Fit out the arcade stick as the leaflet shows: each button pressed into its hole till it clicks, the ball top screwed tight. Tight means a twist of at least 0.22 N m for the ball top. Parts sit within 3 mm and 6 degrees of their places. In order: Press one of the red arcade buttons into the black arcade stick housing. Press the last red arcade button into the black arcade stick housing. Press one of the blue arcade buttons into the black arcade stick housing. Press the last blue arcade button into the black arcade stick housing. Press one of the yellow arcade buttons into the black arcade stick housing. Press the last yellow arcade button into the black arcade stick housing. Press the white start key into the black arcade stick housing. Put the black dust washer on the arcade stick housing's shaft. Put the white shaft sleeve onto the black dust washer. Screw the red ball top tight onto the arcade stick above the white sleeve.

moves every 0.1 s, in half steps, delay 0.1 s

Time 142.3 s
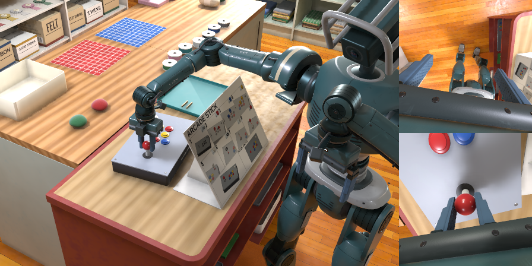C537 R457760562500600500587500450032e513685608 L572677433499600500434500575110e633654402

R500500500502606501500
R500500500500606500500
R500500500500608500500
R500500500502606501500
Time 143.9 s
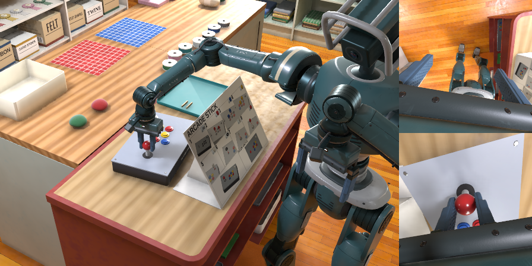C537 R457760562500600500408499540032e513685608 L572677433499600500434500575110e633654402

hold
hold
hold
R500500500500486500514
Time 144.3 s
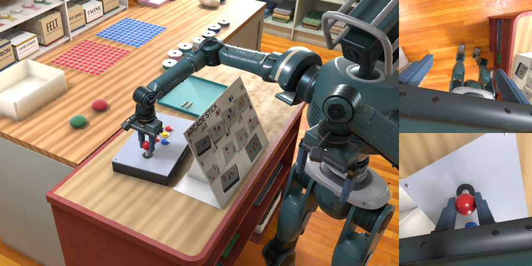C537 R457760562499600500415500553032e513685608 L572677433499600500434500575110e633654402

R500500500500468500509
R500500500500436500500e497490500
R500500500500406500500
R498498499500390500500
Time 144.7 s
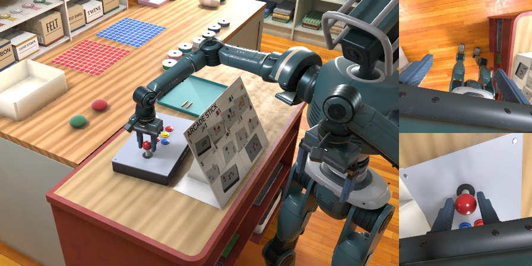C537 R457760562500600500405500531041e513685608 L572677433499600500434500575110e633654402

R502500501502388501500
R500500500500388500500
R500500500500388500500
R500500500500388500500
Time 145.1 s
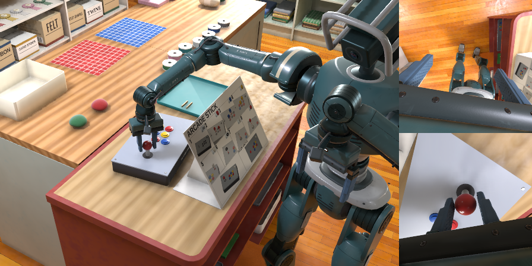C537 R457760562499600500412499452041e513684608 L572677433499600500434500575110e633654402

R500500500500388500500
R500500500500388500500
R500500500502388501500
R500500500502388501500
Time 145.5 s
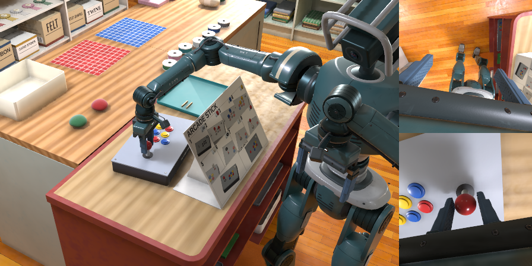C537 R457760562499600500474499403041e513685608 L572677433499600500434500575110e633654402

R500500500501388498500
R500500500501386498500
R500500500500386500500
R500500500500388500500
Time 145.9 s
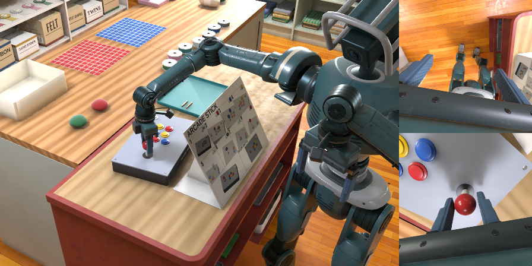C537 R457760562500600500553501416041e513685608 L572677433499600500434500575110e633654402

R500500500500388500500
R500500500500388500500
R500500500500388500500
R500500500500388500500e498496499
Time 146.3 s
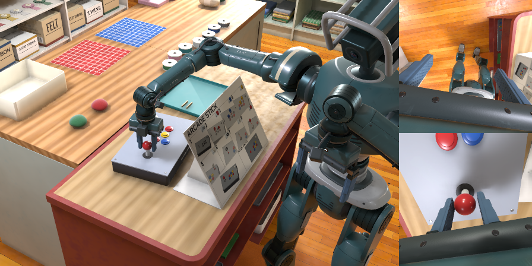C537 R457760562499600500598501481041e513685608 L572677433499600500434500575110e633654402

R500500500501388498500
R500500500501388498500
R500502500500392500500
R500500500500412500500
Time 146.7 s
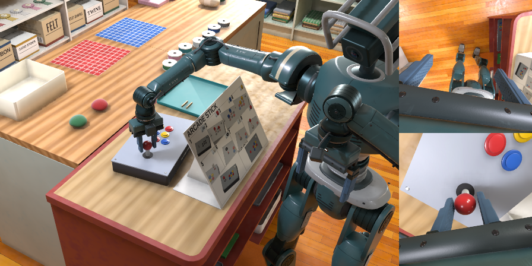C537 R457760562500600500581500559041e513685608 L572677433499600500434500575110e633654402

R500500500500442500481
R500500500500482500500
R500500500500520500500
R500500500500562500500
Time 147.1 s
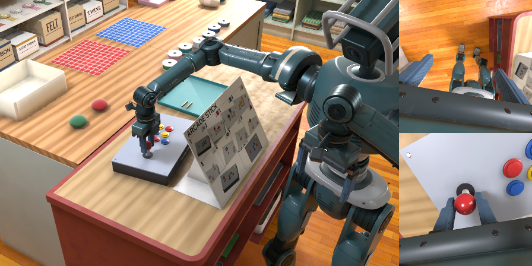C537 R457760562499600500548500588034e513685608 L572677433499600500434500575110e633654402

R500500500500594500500
R500500500500610500500
R500500500500612500500
R500500500500612500500
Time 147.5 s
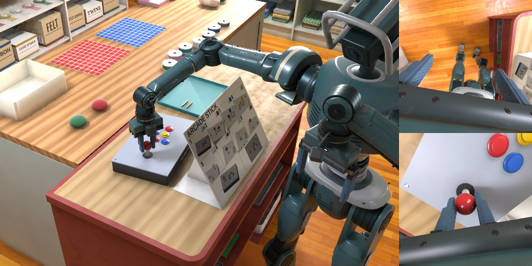C537 R457760562499600500589500545033e513685608 L572677433499600500434500575110e633654402

R500500500499612502500e499492502
R500500500499614502500
R502500501500610500500
R502500501500584500500
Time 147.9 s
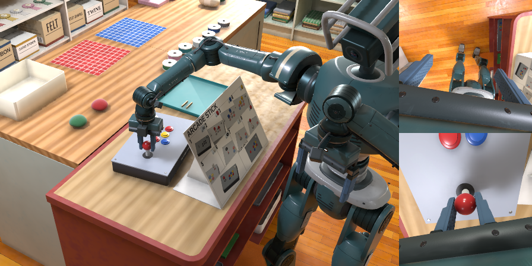C537 R457760562500600500594500467033e513684607 L572677433499600500434500575110e633654402

R500500500500484500500
hold
hold
hold
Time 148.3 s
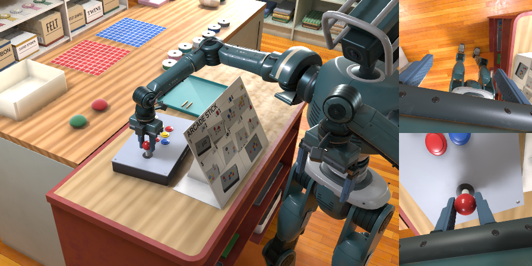C537 R457760562500600500589500454033e513685607 L572677433499600500434500575110e633654402

hold
R500500500500504500500
R500500500500512500500
R500500500500514500500
hold
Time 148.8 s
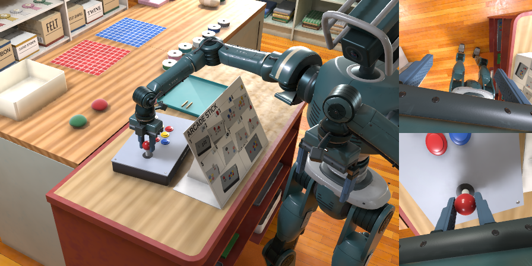C537 R457760562500600500588500453032e513685607 L572677433499600500434500575110e633654402

hold
R500500500500506500514
hold
hold
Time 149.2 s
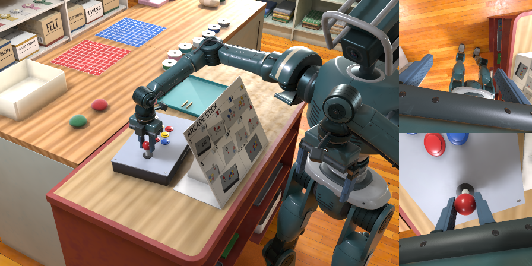C537 R457760562500600500587500450034e513685607 L572677433499600500434500575110e633654402

hold
R500498500500500500524
R500482500
R500462500
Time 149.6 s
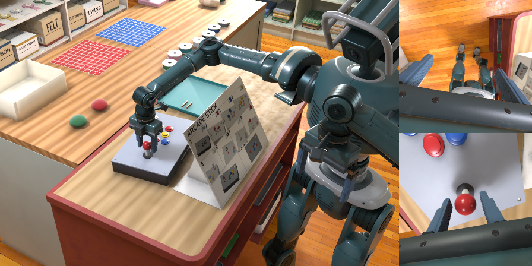C537 R457760562500600500586500449055e513685607 L572677433499600500434500575110e633654402

R501442498
R506428499
R514422502
R523424501
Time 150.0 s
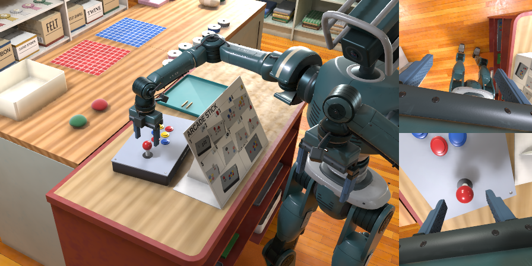C537 R457749562499600500586500449070e514682609 L572677433499600500434500575110e633654402

R526440500
R524460499
R516480500
hold
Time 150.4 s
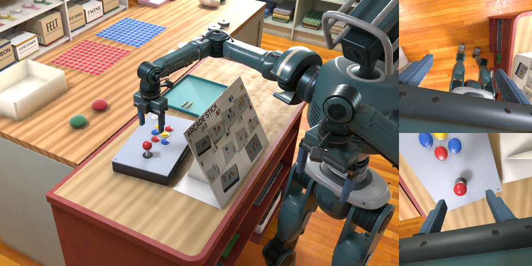C537 R462736562499600500586501449070e517680613 L572677433499600500434500575110e633654402

hold
hold
hold
R500500500
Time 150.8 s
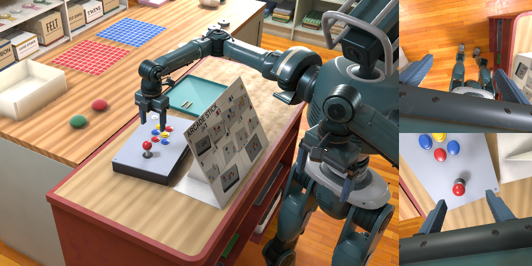C537 R463735562500600500586500449070e518679613 L572677433499600500434500575110e633654402

hold
hold
hold
hold
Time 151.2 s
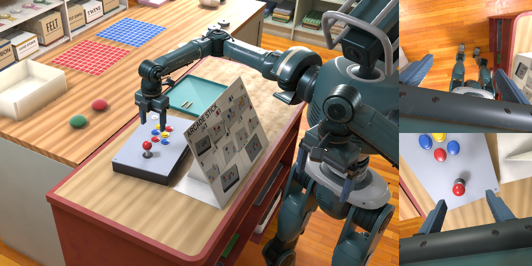C537 R463735562500600500586500449070e518679613 L572677433499600500434500575110e633654402

done
